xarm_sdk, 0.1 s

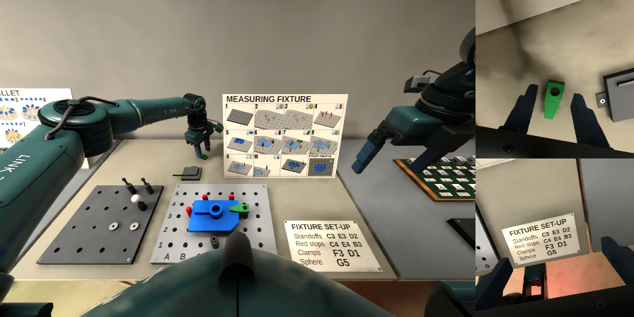R 332 -306 242, 0 0 -100, 0 -100 0, 110. L 611 142 35, 0 -1 -100, -87 50 0, 42. Base. Head 0 44. Camera 111 0 478, 72 0 -69, 0 -100 0
right.set_servo_cartesian([332.2, -306.3, 242.5, 179.8, -0.2, 0.0])
right.set_gripper_position(850)
left.set_servo_cartesian([610.9, 142.0, 35.3, -179.9, -0.5, -119.7])
left.set_gripper_position(324)
base.move(0.0, 0.0, 0.0)
head.move(0.0, 44.0)

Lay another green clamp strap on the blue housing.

right.set_servo_cartesian([332.3, -306.0, 242.6, 179.8, -0.2, 0.0])
left.set_servo_cartesian([610.9, 143.0, 29.3, -179.9, -0.5, -119.2])
base.move(-0.2, 0.0, 0.0)
